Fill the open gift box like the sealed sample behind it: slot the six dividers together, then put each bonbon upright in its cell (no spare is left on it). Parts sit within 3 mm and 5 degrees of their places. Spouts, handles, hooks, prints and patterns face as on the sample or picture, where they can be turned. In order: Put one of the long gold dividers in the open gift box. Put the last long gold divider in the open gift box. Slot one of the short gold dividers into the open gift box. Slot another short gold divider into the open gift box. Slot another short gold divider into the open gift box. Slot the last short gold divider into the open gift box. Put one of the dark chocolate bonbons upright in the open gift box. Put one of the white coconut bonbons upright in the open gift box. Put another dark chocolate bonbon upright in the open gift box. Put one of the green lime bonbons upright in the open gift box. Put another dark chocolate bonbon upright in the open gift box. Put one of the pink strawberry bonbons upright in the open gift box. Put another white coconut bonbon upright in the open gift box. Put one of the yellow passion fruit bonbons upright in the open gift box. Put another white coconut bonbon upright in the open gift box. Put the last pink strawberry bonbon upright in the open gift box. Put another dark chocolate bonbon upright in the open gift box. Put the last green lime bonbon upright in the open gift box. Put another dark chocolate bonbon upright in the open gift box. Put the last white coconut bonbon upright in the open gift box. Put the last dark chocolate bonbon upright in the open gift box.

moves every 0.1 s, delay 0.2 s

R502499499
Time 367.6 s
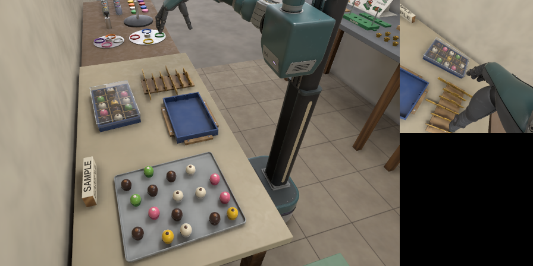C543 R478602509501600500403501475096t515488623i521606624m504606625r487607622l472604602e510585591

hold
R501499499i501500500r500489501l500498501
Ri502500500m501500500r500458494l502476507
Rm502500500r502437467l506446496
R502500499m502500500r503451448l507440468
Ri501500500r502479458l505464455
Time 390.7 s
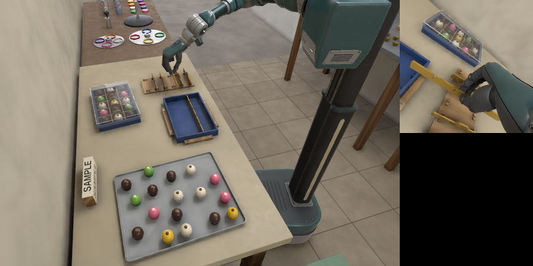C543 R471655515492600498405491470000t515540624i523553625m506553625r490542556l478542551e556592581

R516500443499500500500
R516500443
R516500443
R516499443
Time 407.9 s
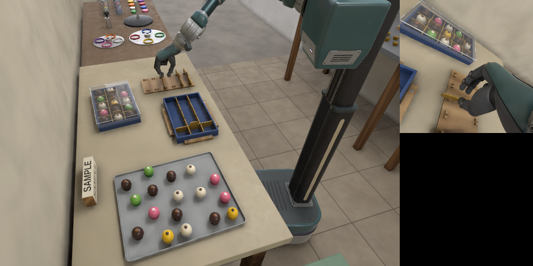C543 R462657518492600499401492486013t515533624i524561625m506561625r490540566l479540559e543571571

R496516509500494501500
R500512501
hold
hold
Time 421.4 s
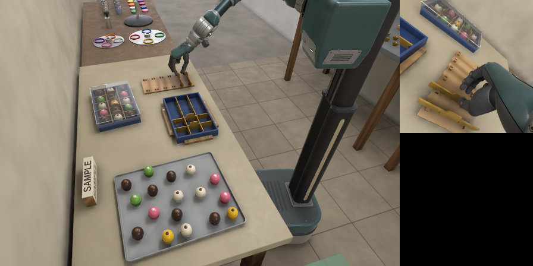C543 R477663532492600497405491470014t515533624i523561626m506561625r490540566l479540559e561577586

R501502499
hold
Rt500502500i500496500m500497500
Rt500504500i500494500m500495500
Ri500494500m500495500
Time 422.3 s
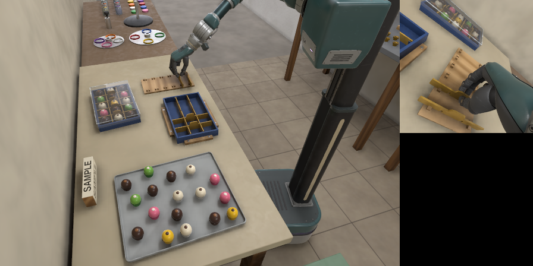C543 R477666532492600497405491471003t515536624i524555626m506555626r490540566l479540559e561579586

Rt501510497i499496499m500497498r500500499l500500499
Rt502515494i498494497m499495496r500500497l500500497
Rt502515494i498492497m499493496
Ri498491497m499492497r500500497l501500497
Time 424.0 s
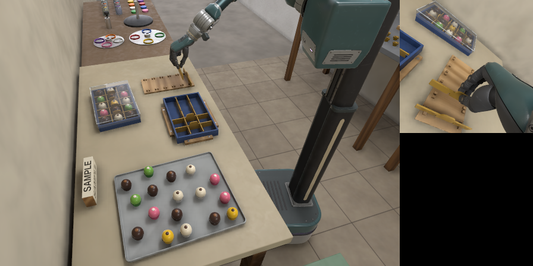C543 R478653531491600498403491475000t515538625i524551626m506552626r490542557l478541552e563574587

R506498470500520501500
R507499470500520500500
R508500470500520500500
R507500470500520500500
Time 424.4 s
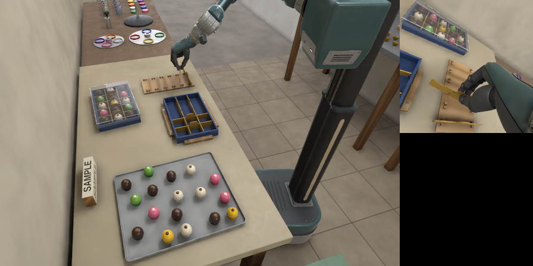C543 R480651519491600500400491502000t515538625i524551626m506552626r490542556l478542551e555575582

R507500470500521500500
R507500470500521500500
R507500470500520500500
R507500471500520500500
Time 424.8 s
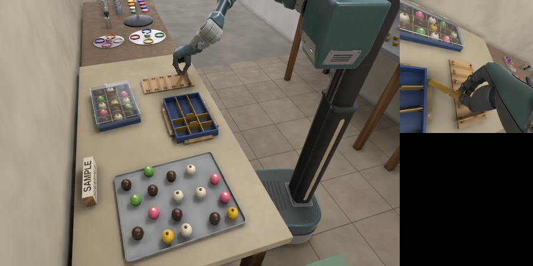C543 R482651508491600502405491529000t515538625i524551626m506552626r490542556l478542551e543578571

R506499471500520499500
R507500470500520499500
R507499470501520500500e480507459
R507500470501520500500e481499456
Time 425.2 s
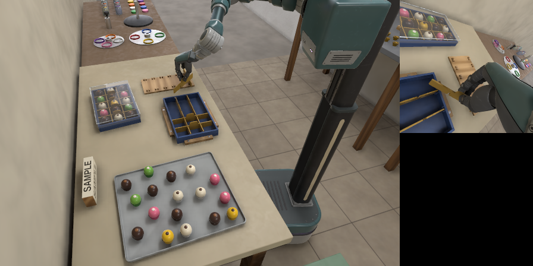C543 R484651496492600504417491555000t515538625i524551626m506552626r490542556l478542551e532581557

R506500470500520500500e483491455
R506500470500520499500e485485453
R507499471500520499500e488487452
R507499471501520500500e492493456
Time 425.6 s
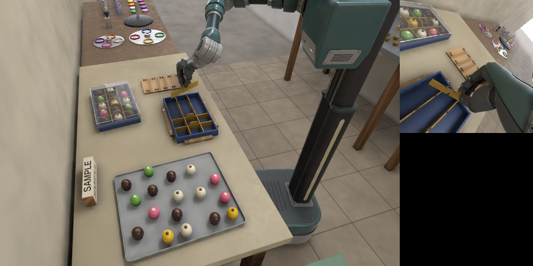C543 R486651485494600506435491576000t515538625i524551626m506552626r490542556l478542551e524581539

R507503472500519500500e494497457
R506510473500518500500e497499459
R505516480500514500500e499501467
R503517488500508500500e500503477
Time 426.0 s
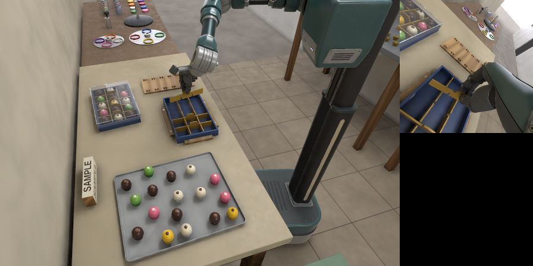C543 R489651473496600508458491591000t515538625i524551626m506552626r490542556l478542551e520577521

R502517496
hold
hold
hold
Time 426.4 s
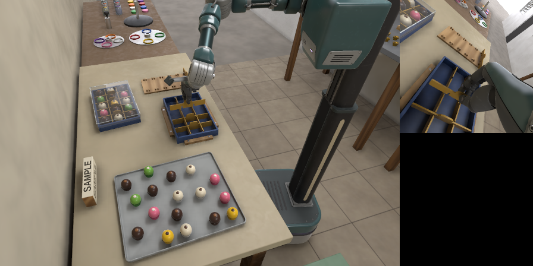C543 R490658468497600508471491595000t515538625i524551626m506552626r490542556l478542551e520579511

hold
R499503501500501499500
R498506503500502499500
R499510503
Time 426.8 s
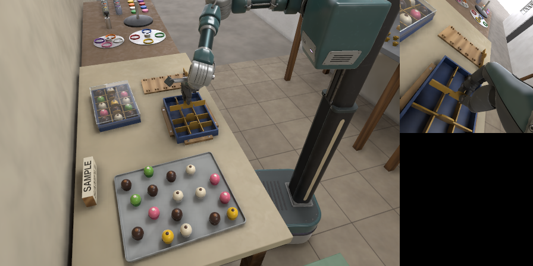C543 R490658468497600508471491595000t515538625i524551626m506552626r490542556l478542551e520579511

R500512501500501500500
R501513500
R501513499
R501513499
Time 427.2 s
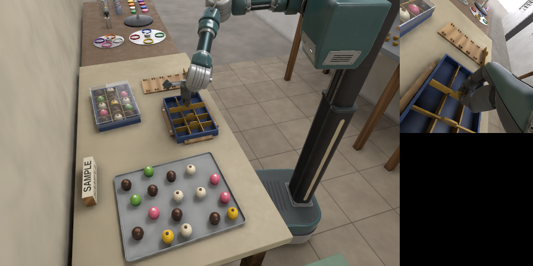C543 R489663469498600508473492596000t515538624i524551626m506552626r490542556l478542551e520581511

R501512499
R502507499
hold
hold
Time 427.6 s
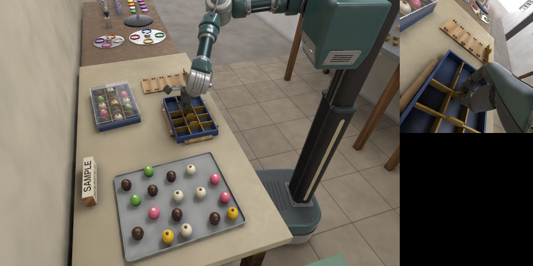C543 R489667469498600508473492596000t515538624i524551626m506552625r490542556l478542551e520584510

R501501500
hold
Rt501508498i499496499m500497498
R501500499t500501500i500499500m500499500
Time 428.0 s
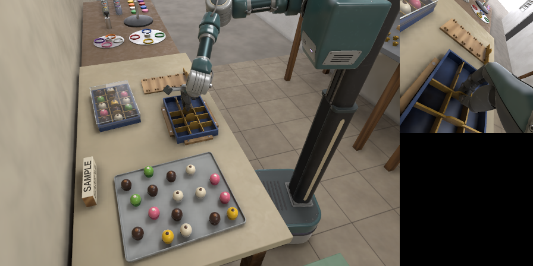C543 R489667469498600508473492596000t515538624i524551626m507552626r490542556l478542551e520584510

Rt500499500i500501500m500501500
Rt500499500i500503500m500502500
R501495500t500498499i500504500
R501486500t500498500m500503500
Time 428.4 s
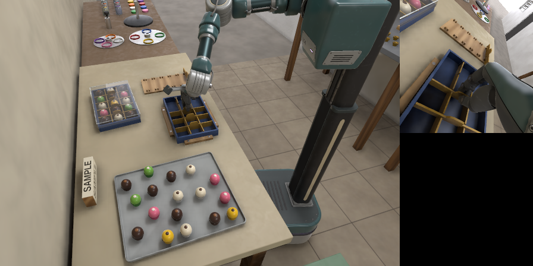C543 R489667469498600508473492596001t515537625i524552626m507553626r490542556l478542551e520584510

R501477504500497500500t500494500i500507500m500507500r500500503l500499503
R501472511500493500500t500496500r500499504
R500476519500487500500t500499500r501497504l501498505
R500486524500483501500i499501500r500499505l500499503
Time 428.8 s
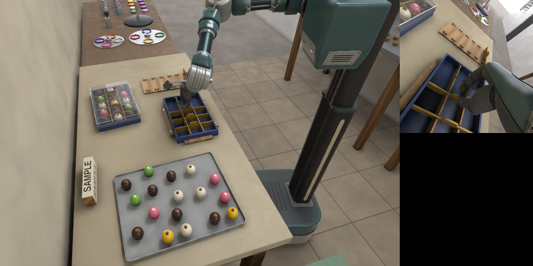C543 R489661470498600508470492595011t515533625i524558626m507559626r490542558l478541552e520581511

R500496527500481501500r500500504l500500503
R500500528500481500500r500501503l500500502
R500500527500481500500r500500502
R501499527501480500500r500500502l501500501
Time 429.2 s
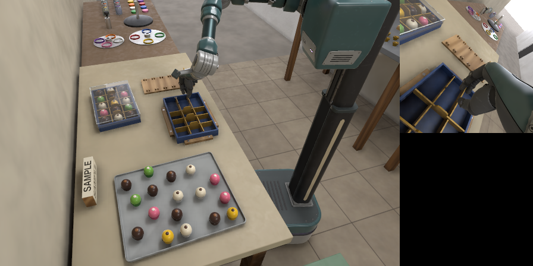C543 R488656480496600507449492586013t515533625i524561626m507561626r490541563l478540557e520573524

R501499527501480501500l501500501
R501500527500481500500r500500501
R500500527500481500500l500499501
R500499527500480500500
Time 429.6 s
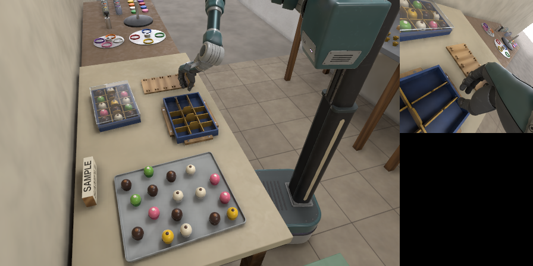C543 R488657491494600506428491569013t515533625i523561626m507561626r490541565l479540558e524568538

R500499527500480501500
R500499527499481501500e525501545
R500499528500481500500e530508549
R500499528500481500500e534511549
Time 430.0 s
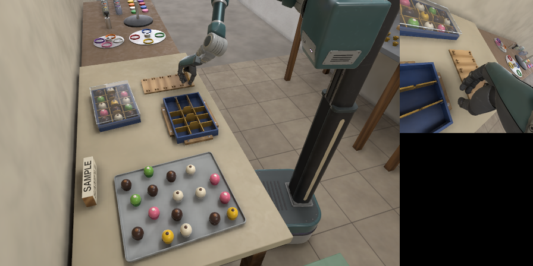C543 R488657502493600504412491547013t515533625i523561626m507561626r490541566l478539559e531565553

R500499527500480501500e537513545
R499499527500480501500e538512540
R500500527500480501500e540511537
R500499528500481500500e541509534
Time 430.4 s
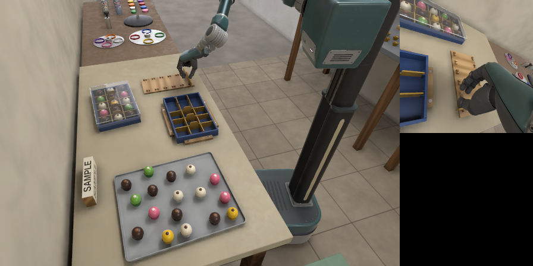C543 R488656512492600502403492525013t515533625i523561626m507561626r490541566l478539559e543568572

R500500528500481500500e540511529
R499499528500481500500e537507524
R500501527500481500500e533506519
R500503525500481501500e527504514
